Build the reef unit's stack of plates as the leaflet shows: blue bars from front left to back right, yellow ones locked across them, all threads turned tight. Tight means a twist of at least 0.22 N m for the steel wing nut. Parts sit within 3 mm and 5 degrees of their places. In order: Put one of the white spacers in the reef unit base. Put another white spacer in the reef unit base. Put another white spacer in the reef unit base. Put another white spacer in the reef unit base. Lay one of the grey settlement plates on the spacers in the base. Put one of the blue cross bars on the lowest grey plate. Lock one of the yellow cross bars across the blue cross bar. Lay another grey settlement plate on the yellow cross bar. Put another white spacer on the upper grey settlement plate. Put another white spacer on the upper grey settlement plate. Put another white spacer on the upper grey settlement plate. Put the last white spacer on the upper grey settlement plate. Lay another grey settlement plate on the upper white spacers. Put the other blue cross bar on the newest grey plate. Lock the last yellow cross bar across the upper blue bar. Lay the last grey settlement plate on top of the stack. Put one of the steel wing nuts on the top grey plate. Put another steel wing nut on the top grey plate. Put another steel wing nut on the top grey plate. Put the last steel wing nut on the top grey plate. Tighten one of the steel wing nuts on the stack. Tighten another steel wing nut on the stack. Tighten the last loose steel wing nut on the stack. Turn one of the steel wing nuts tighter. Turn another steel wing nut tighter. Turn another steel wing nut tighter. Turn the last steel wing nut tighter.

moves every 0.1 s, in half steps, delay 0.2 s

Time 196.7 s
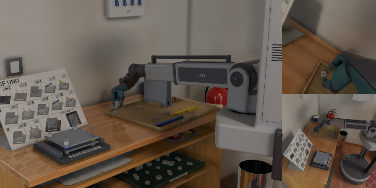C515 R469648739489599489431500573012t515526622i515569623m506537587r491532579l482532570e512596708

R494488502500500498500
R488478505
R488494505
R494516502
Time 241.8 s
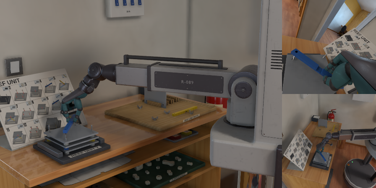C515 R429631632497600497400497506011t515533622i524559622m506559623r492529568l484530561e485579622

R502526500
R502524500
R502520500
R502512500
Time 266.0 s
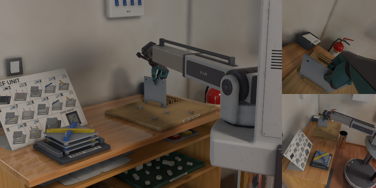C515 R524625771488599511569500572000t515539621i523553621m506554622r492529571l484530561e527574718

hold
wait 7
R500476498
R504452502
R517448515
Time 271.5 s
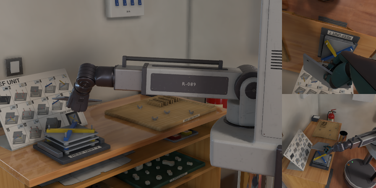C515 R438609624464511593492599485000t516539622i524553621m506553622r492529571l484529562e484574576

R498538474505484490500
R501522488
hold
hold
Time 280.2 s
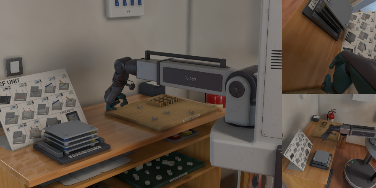C515 R476634680532579552412546484005t517530603i518564603m506536585r491531577l482532569e506578643

R580522590492558525500
R584520588492558525500
R588520587492558527500i500501500
R590520583492556527500
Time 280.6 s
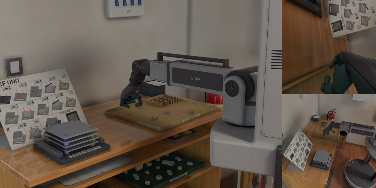C515 R492640700534589530407528524010t517527604i518567605m506536586r491531578l482532570e521582660

R592518579492556527500
R595518575494556526500
R599518570496554526500
R596518563496550526500
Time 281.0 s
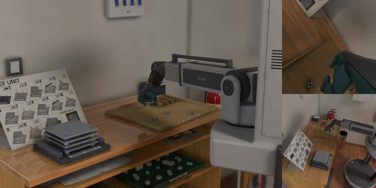C515 R514645720521598508425510565010t517527604i518568605m506536586r491531578l482532570e540587674

R586522559496546524500
R567528545497536518500
R540532523499522508500
R521526510500510502500
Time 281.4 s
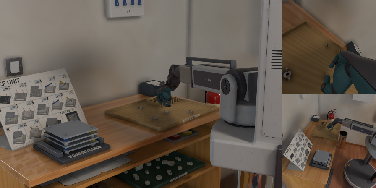C515 R531648732505600500450502586010t517527604i518568605m506536586r491531578l482532570e557592684

hold
R502502500502500500500
hold
hold
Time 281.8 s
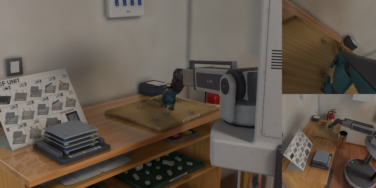C515 R537653735500600499459501591010t517527604i518568605m506536586r491531578l482532570e562597686

R500516498
R498532498
R498536500
R500530500
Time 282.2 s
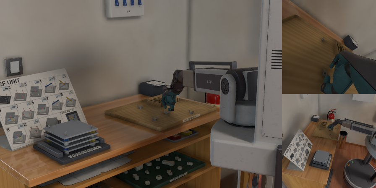C515 R536656735500600500459500591010t517527604i518568605m506536586r491531578l482532570e562598686

R502518498
hold
hold
hold
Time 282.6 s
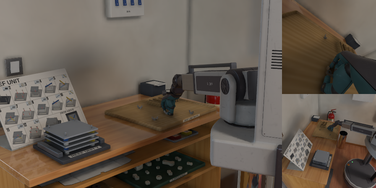C515 R536660735500600500459500591010t517527604i518568605m506536586r491531578l482532570e561603686

Rt500503500i500498501
Rt500505500i500496500
hold
Ri500496500
Ri500496500
Rt500501500i500496500
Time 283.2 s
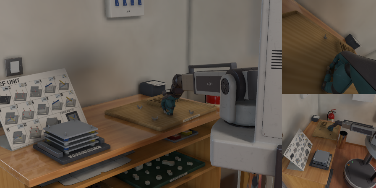C515 R536660735500600500459500591004t517531604i518566604m506536586r491531578l482532570e561603686

Rt500502500i500496500
Rt500498500i500496500
Rt500497500i500496500
Rt500500499i500500501
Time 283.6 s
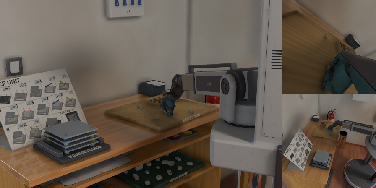C515 R536660735500600500459500591001t517533604i519561604m506536586r491531578l482532570e561603686

Rt500504499i500499499m500500499r500500498l501500499
Rt500505499i500498499m500498496r500499496l502499496
Rt501505499i501497499
Ri501496499m500498496r500499496l502499496
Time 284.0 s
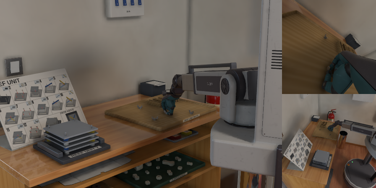C515 R536661735500600500459500591000t517533604i519559603m506536585r491531578l482532570e561603686

Rm500498496r500499496l501499496
Rm500499496r500499496
Rm500499496r500499496l501500497
R498492496500498500500t500503498m500499496r500499496
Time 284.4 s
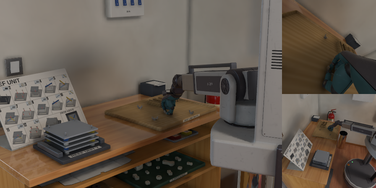C515 R536660735500600500459500591000t518535604i519559604m506533580r492530573l483530564e561603686

R493474491500494500500
R474464474500486500500m500500497r500499496l500501498
R447466452500474500500
R431472437500466500500
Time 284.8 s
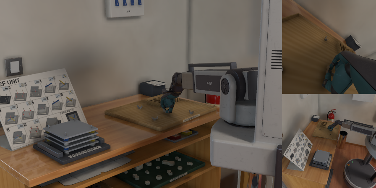C515 R534657734500600500456500590000t518535604i519560604m506532576r492529570l484530561e561601685

R421474430500464500500m500500498r500500497
R421474430500464502500
R421474430500462502500
R421474430498462502500
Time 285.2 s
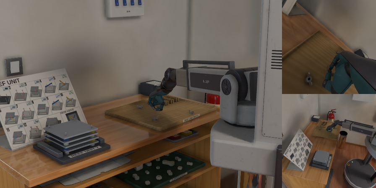C515 R518650720501600500435500576000t518535604i519560604m507532574r492528567l483531559e553595677

R419474430498462502500
R419476430500462502500
R421478430500462502500
R419478430498460502500
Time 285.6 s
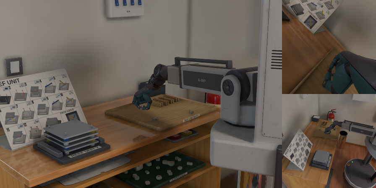C515 R500645705501600501416500555000t518535604i519560604m507532573r492528567l483531559e542590670

R419478430498462502500
R419480430498462502500
R419482428498462502500
R419482430500462502500
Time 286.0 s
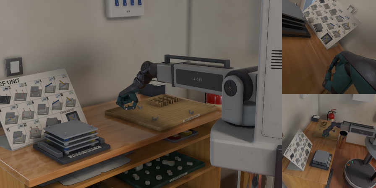C515 R482640690501600500404500528000t518535604i519560604m507532573r492528567l483531559e530586663

R419484430500460502500
R419486430498460502500
R417486430498462502500
R417488430498462502500
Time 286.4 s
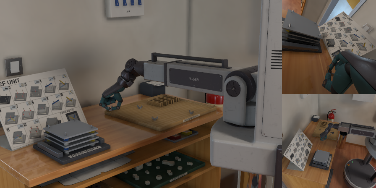C515 R464636674500600501400500499000t518535604i519560604m507532573r492528567l483531559e515583658

R417488428498462500500
R417490428500462500500
R419492430500462502500
R417492430498460502500
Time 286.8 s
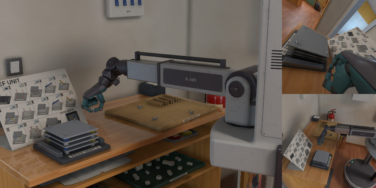C515 R446633659501600500404501471000t518535604i519560604m507532573r492528567l483531559e496580653

R417494430498460502500
R419494430498462502500
R419494430498462502500
R419494432498464502500
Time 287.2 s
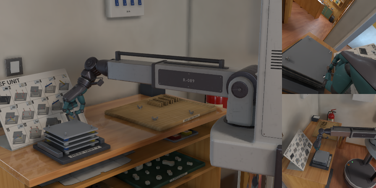C515 R427632643500600500417500444000t518535604i519560604m507532573r492528567l483531559e476578647

R423496434500464502500
R440506447500472500500
R466522469498484500500
R487524487498492502500
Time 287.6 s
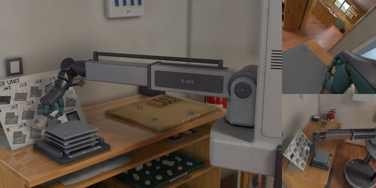C515 R409631628500600500436500423000t518535604i519560604m507532573r492528567l483531559e453577639

R498514498
hold
hold
hold
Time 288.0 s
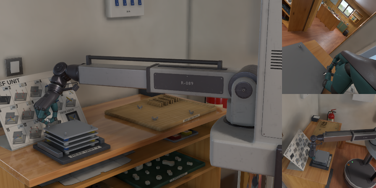C515 R406635625500600499440499420000t518535604i519560604m507532573r492528567l483531559e446581637

R504500502504500498500
R504502502508500497500
R504506502506500498500
R502508500
R502510500
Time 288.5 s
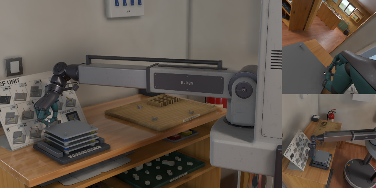C515 R406635626501600502440502420000t518535604i519560604m507532573r492528567l483531559e446580636

R502510500
R502508500
R502506500
Rt500502499i501495497r500501498
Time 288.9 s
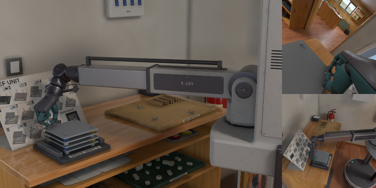C515 R406637626501600503440503420000t518535604i519560604m507532573r492528567l483531559e446582636

hold
hold
R502500500t500501499i500497498r500500499
R502502500t500500499i499500500r500499500l500500501
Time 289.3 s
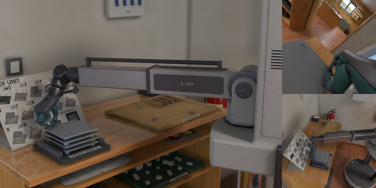C515 R406638626501600503440503420000t518535604i519560604m507532573r492529567l483531559e446583636

Rt500499500i500501500l500500501
Rl501500500
Rt500499500i500501500l501500500
Rt500498500i500502501
Rt500494500i499506501m500500501r500500501l500500501
Rt499491501i499507501m500501507r499502505l499500506
Rt500495500m500502509r499501506l499500505
Rm500503509
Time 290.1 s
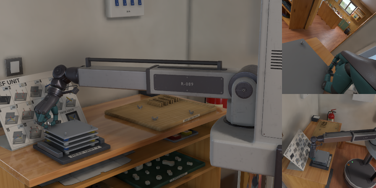C515 R406639626501600503440503420004t518530604i519565605m507532573r493528568l483531559e446583636

R504496500t500501499i499501500m500503507r500501503l500500505
R504478500m500502505r500502505l500502506
R508456503500502500500l500502506
R523440516500510500500l500501502
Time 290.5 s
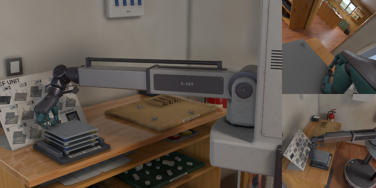C515 R406638626501600503440503420011t518526604i518568606m507535583r492529573l482531565e446583636

R542438529500520500500l500500502
R563460545500530500500
R578488558500536500500
R584502562500540500500
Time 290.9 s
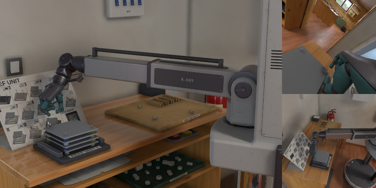C515 R412626631501600503432503427011t517527604i517569606m507536586r492531578l482532570e452573638

R584508562500540500500
R586512563500540500500
R584512560500540500500
R584512560500540500500
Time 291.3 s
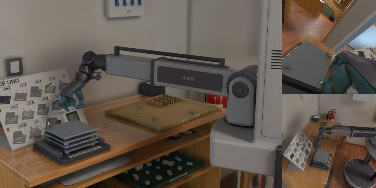C515 R428626642502600502415503447011t517527604i517569606m507536586r492531578l482532570e474572643

R584512562500540500500
R586514563502540500500
R584516560502540500500
R584518560500540500500
